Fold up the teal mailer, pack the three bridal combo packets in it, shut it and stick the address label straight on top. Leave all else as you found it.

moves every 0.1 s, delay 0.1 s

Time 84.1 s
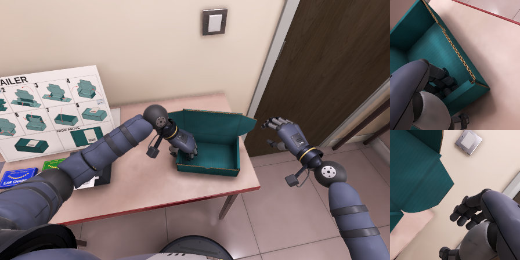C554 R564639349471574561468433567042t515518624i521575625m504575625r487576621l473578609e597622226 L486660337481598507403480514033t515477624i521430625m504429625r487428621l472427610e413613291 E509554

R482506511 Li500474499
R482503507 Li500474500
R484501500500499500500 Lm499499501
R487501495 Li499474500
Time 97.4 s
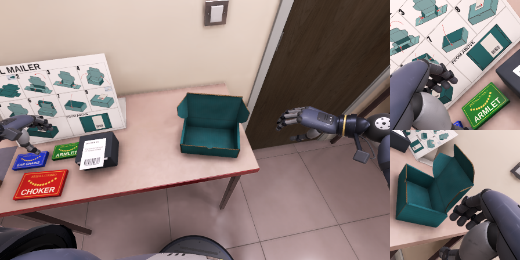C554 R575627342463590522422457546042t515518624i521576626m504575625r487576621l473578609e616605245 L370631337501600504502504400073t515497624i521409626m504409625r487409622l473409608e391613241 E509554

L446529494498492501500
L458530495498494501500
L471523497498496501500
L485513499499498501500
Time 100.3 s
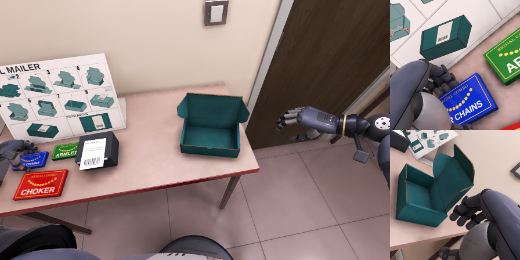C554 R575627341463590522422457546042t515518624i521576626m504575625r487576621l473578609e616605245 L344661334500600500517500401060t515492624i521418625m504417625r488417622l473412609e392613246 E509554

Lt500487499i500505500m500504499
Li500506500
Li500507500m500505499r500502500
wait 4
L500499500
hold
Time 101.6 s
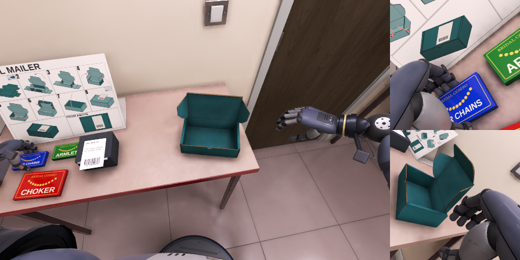C554 R575627341463591522422457546042t515518624i521576626m504575625r487576621l473578609e616605245 L344660334500600500516500401057t516489624i521418626m504417625r488417622l472409609e392613246 E509554

L505445500
L518440501501501500500
L533449502501502500500
L549466503501503499500
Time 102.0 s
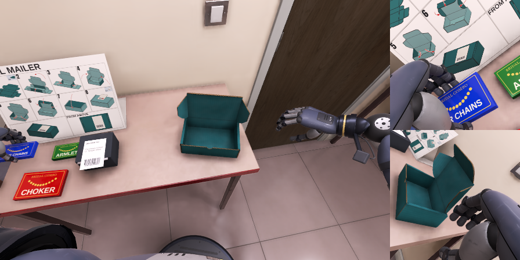C554 R575627342463591522422457546042t515518624i521576626m504575625r487576621l473578609e616605245 L347640334500600501516501401057t516489624i521418626m504417625r488417622l472409609e389610244 E509554

L560482504502504499500
L565493504502504500500
L566498504502504500500
L566500505502504499500
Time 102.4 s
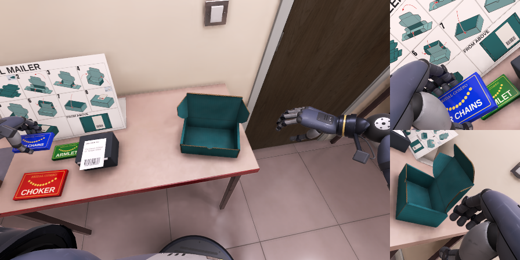C554 R575627341463591522422458546042t515518624i521576626m504575625r487576621l473578609e616605245 L371630336499600503511503401057t516489624i521418626m504417625r488417622l472409609e393614241 E509554

L566500505502504499500
L565500505502504499500
L565500504502504499500
L566500504502504500500e522514510
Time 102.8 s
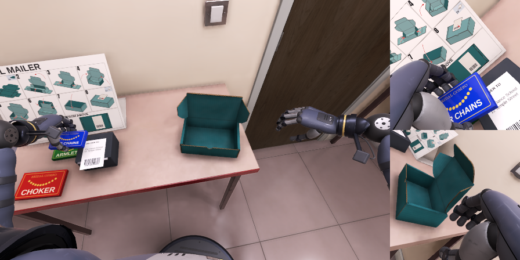C554 R575627341464591522422458546042t515518624i521576626m504575625r487576621l473578609e616605245 L399630338500600506506506400057t516489624i521418626m504417625r488417622l472409609e400619240 E509554

L566500505502504500500e524515513
L566500505502504499500e525514515
L565500505502504499500e527512516
L565500504502504500500e530512517
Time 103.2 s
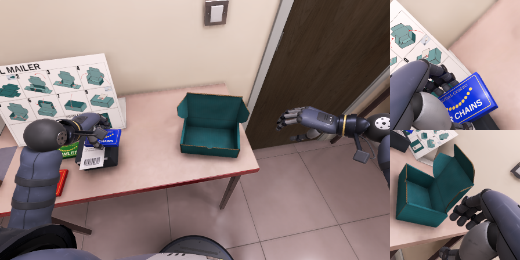C554 R575627341463591522422457546042t515518624i521576626m504575625r487576621l473578609e616605245 L427630340500600509500509400057t516489624i521418626m504417625r488417622l472409609e410625245 E509554

L565500504502505500500e533511518
L566501504502505500500t499488499m501504500r500502500e535510518
L566502505502504500500e533507518
L565504505501503499500e522503522
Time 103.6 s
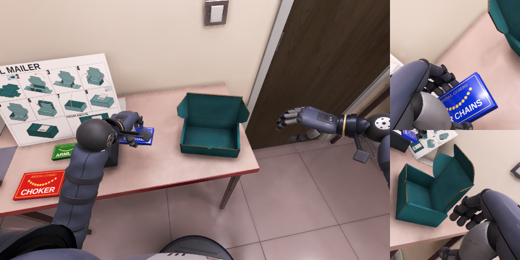C554 R575627342464591522422458546042t515518624i521576626m504575626r487576621l473578609e616605245 L455630342501599512494512401057t515489624i521418626m504417625r488417622l472409609e424630252 E509554

L565506506501503499500e512499528
L564510509e510496535
L564512511e509492542
L563513512e510488548
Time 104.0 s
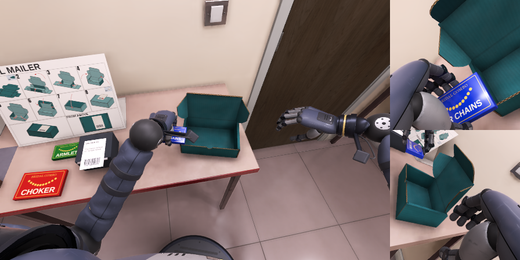C554 R575627342464591522422457546042t515518624i521576626m504575625r487576621l473578609e616605245 L483633345501599514490514401057t515489624i521418626m505417626r488417622l472409609e432630265 E509554

L561512512e513485549
L550510509500501499500e516487538
L536507507e518492521
L519504503
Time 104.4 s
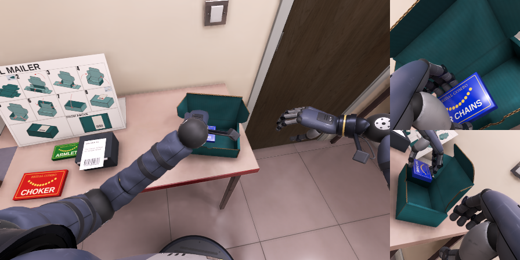C554 R575627341463591522422457546042t515518624i521576626m504575625r487576621l473578609e616605245 L507638350501599514490514402057t515489624i521418626m505417626r488417622l472409609e438624283 E509554

hold
L499500499500500500500
L499500500
L500501501
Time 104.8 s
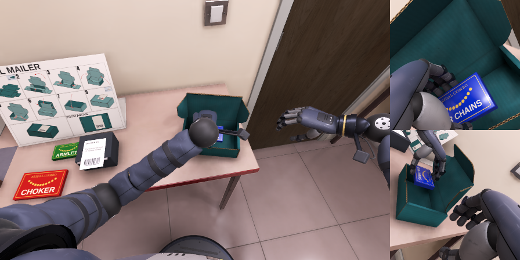C554 R575627342463590522422457546042t515518624i521576626m504575625r487576621l473578609e616605245 L512639351501599514489514402057t515489624i521418626m505417626r488417622l472409609e441624285 E509554

L502504505498500500500
L504508509496500500500
L506514512495500500500
L506519512495500500500
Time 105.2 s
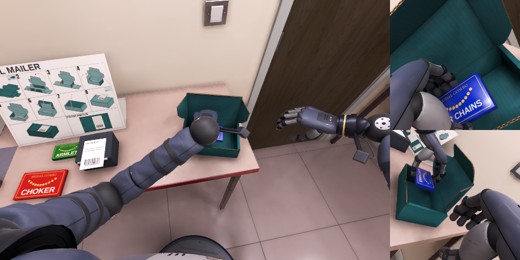C554 R575627342463590522422457546042t515518624i521576626m504575625r487576621l473578609e616605245 L513641353501599511489511401057t515489624i521418626m505417626r488417622l472409609e443623287 E509554

L504523508
L501526504498500501500
L500527501
L500525501499500500500t501488499i499506499m500504499
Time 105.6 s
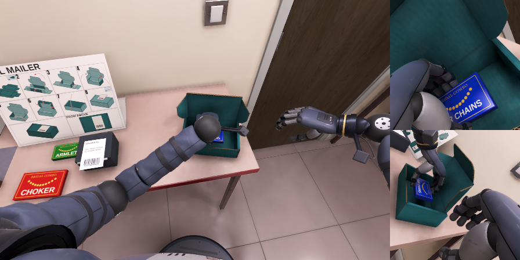C554 R575627341463590522422457546042t515518624i521576626m504575625r487576621l473578609e616605245 L515651356501600505489505401057t515489624i521418626m505417626r488417622l472409609e445623287 E509554

L500520501
L500515501499500500500
L500508500
hold
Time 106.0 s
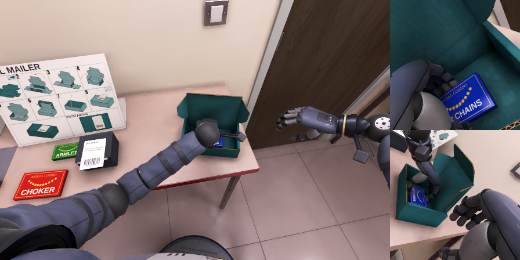C554 R575627341463590522422457546042t515518624i521576626m504575625r487576621l473578609e616605245 L515660357500600504489504401057t516489624i521418625m504418625r488417622l472409609e445624285 E509554

hold
Lt500494500i500503500m500502500r500501500
L500501500t500501500i500501500m500501500r500501500
Lt500502500i500499500m500499500r500498500l500499499
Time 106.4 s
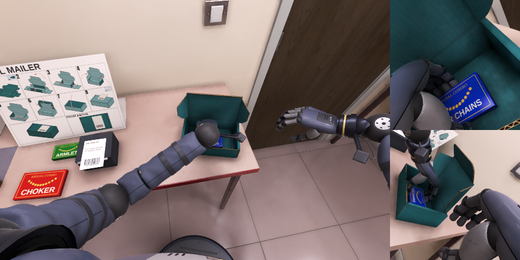C554 R575627341463590522422457546042t515518624i521576626m504575626r487576621l473578609e616605245 L515660357500600504489504401057t516490624i521417625m504417625r488417622l472409609e445624285 E509554

Lt500502500i500497500m500497500r500497500l500497499
Lt500503500i500496500m500496500r500495500l500496498
Lt500505500i500495500m500495500r500495500l499494498
Lr500496500l500498499
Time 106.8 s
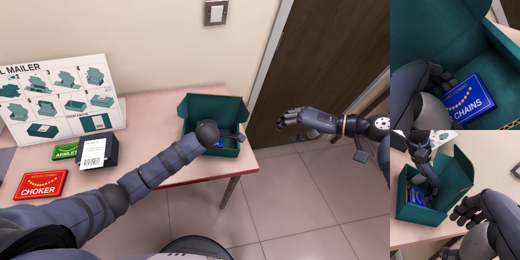C554 R575627342463590522422457546042t515518624i521576626m504575625r487576621l473578609e616605245 L515661357500600504489504401064t516493624i521414625m504414625r488413622l473408608e445624285 E509554

Lt499502500l499500500
Ll500502501
hold
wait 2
L500492499
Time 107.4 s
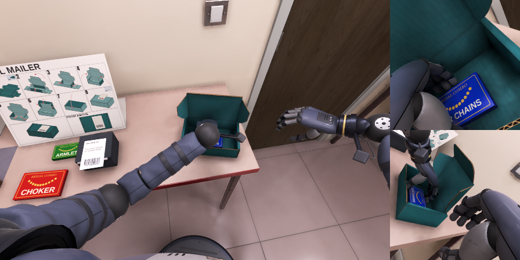C554 R575627342463590522422457546042t515518624i521576626m504575625r487576621l473578609e616605245 L515661357500600504489504401070t515496624i521411625m504411625r488411622l472409609e445624285 E509554

L500477498501500500500e497497505
L499466496503500499500e496497506
L499464494504500499500e497498504
L498467489505500500500e497500500
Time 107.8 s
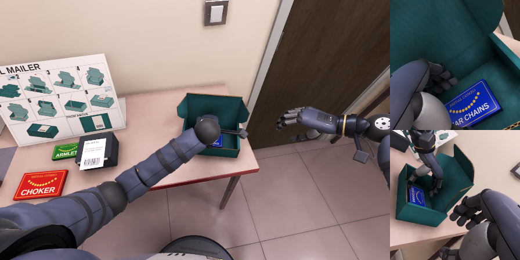C554 R575627341463590522422457546042t515518624i521576626m504575625r487576621l473578609e616605245 L515651355501600506489507401070t515496624i521411625m504411625r488411622l472409608e444623286 E509554

L498469482506500500500e495502496
L498478482505500499500
L499490491
hold
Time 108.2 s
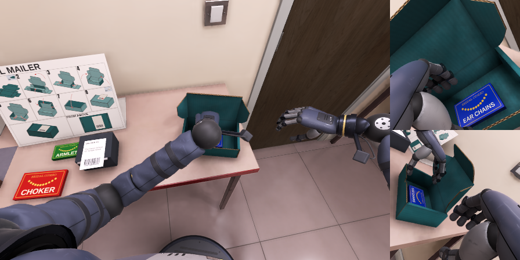C554 R575627342463590522422457546042t515518624i521576626m504575625r487576621l473578609e616605245 L514639350502599514490514402070t515496624i521411625m504411625r488410622l472409608e443624285 E509554

L500501500
L500500500
L492498498t500504500i500495500m500495500r500495500l500496498
L476495496
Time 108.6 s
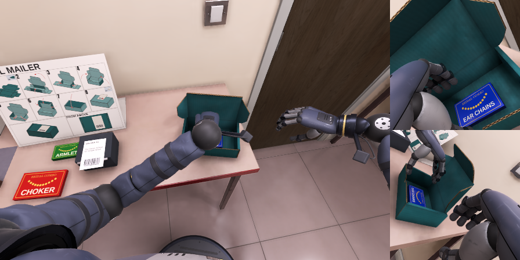C554 R575627341463590522422457546042t515518624i521576626m504575625r487576621l473578609e616605245 L514639349502599514489514402070t515496624i521411625m504411625r488410622l472409608e442624285 E509554

L458492494
L443489493
L435488492e444493486
L434487491e441488484
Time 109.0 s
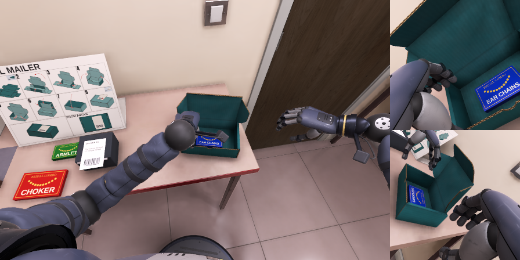C554 R575627341463590522422457546042t515518624i521576626m504575625r487576621l473578609e616605245 L495636347502599514489514402078t515500624i521406625m504406625r488406622l473408608e429624281 E509554

L435488492499499501500e443484482
L435490495498497501500e445480480
L434493499498495500500
L433496501498494500500
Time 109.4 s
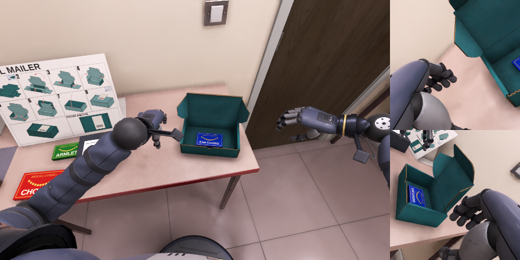C554 R575627342463590522422457546042t515518624i521576626m504575625r487576621l473578609e616605245 L467631344501599513492513401078t515500624i521406625m504406625r488406622l473408608e404618273 E509554

L432498501497494500500
L433500500497494500500
L433500501497494500500
L433500501497494501500
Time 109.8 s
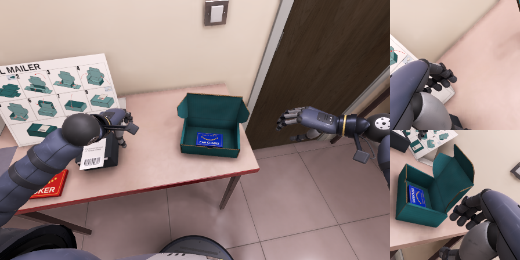C554 R575627341463590522422457546042t515518624i521576626m504575625r487576621l473578609e616605245 L438630344501600509501509400078t515500624i521406625m504406625r488406622l473408608e384604261 E509554

L433500501497494501500
L433500501498494500500
L433501501498494500500
L433505501497494500500
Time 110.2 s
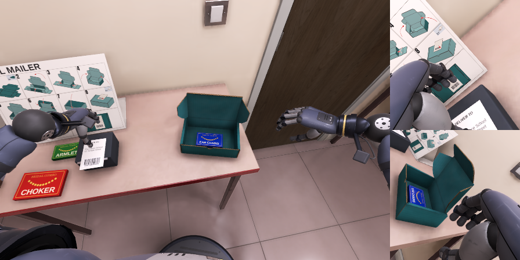C554 R575627341463590522422457546042t515518624i521576626m504575625r487576621l473578609e616605245 L410630344501600505509505401078t515500624i521406625m504406625r488406622l473408608e372589249 E509554

L436514501497494501500
L440526501498495501500
L450531500498495501500
L462527500
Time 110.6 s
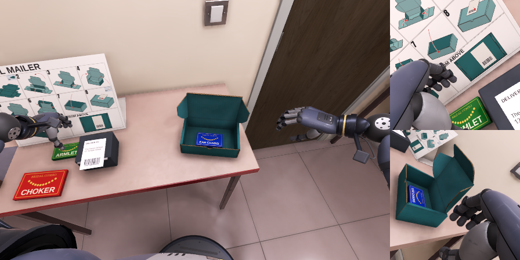C554 R575627342463590522422457546042t515518624i521576626m504575626r487576621l473578609e616605245 L383638345500600501517501401078t515500624i521406625m504406625r488406622l473408608e371586242 E509554

L477517500500498500500
L491508500
hold
hold
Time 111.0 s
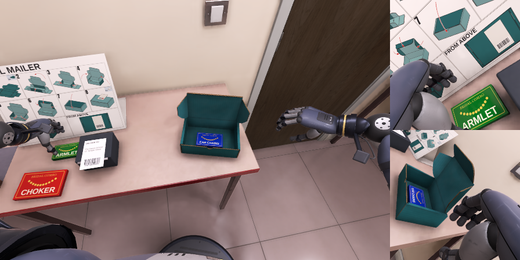C554 R575627341463591522422457546042t515518624i521576626m504575626r487576621l473578609e616605245 L375645345501600500519500402078t515500624i521406625m504406625r488406622l473408608e371587241 E509554

hold
L500509500
L501519500
L501528499
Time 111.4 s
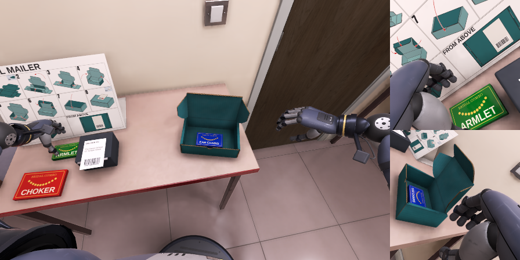C554 R575627342463590522422457546042t515518624i521576626m504575625r487576621l473578609e616605245 L375647345500600500519500402078t515500624i521406625m504406625r488406622l473408608e371587241 E509554

L501532500e505510504
L501529499
L500520500
L500511500
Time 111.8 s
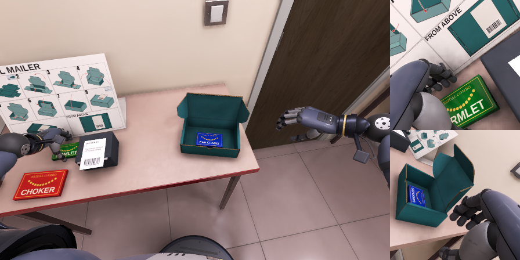C554 R575627341463591522422457546042t515518624i521576626m504575625r487576621l473578609e616605245 L376659344500600500519500402078t515500624i521406625m504406625r488406622l473408608e374592242 E509554

hold
hold
hold
Lt500495500i500506500m500505500r500504500l499506501
Ll499506501
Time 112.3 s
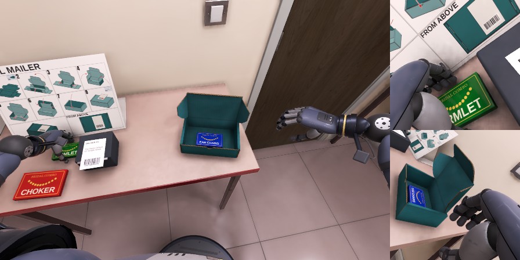C554 R575627342463590522422457546042t515518624i521576626m504575626r487576621l473578609e616605245 L376661345500600500519500402078t515499624i521406625m504406625r488406622l473409608e374593243 E509554

Lt500495500i500506500m500505500r500504500l499504500
Lt500496500i500506500m500505500r500504500l499499499
Lt500496500i500506500m500505500r500504500l499497498
Lt500496500i500505500m500505500r500505500l499494498
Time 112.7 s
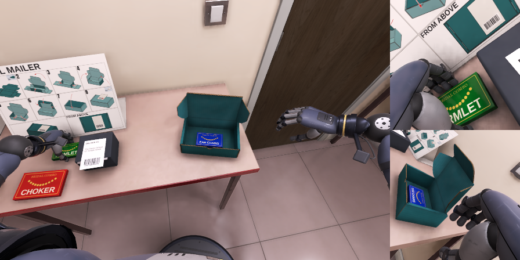C554 R575627342463590522422457546042t515518624i521576626m504575625r487576621l473578609e616605245 L376661345500600500519500402064t515493624i521415625m504413625r488411622l473418611e374593243 E509554

Lt500496500i500505500m500505500r500505500l499492498
Lt500501500i501500500m500505500r500505500
Lt500499500i500501500m499500500r500505500
Lt500494500i500502500r500506500
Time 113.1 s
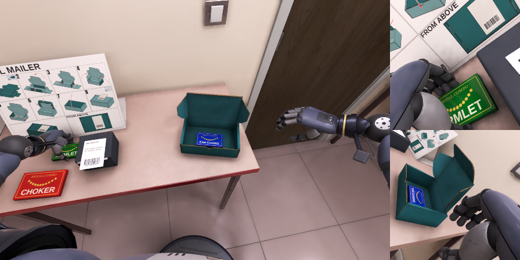C554 R575627341463590522422457546042t515518624i521576626m504575625r487576621l473578609e616605245 L376661345500600500519500402060t515493624i521418625m504418625r488418622l472411609e374593243 E509554

Lt501489500i500505500m500501500
Lt501486499i500506499m501503499r500501500
Lt500487499r500501500
Li500507500m500503500
Lm500503500
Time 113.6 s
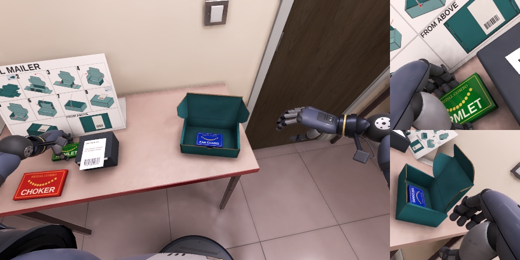C554 R575627341463590522422457546042t515518624i521576626m504575625r487576621l473578609e616605245 L376661344500600500519500402057t516490624i521418625m504418625r488419622l472410609e374593243 E509554

Lt499489499r500502499
hold
hold
L500493500
L500482500
